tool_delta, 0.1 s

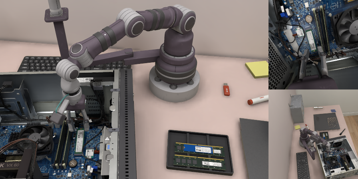R -155 585 498, -1 100 -1, -100 -1 -2, 27. Camera 649, -1 67 74, 100 1 0

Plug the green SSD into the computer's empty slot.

R505501443491507500500
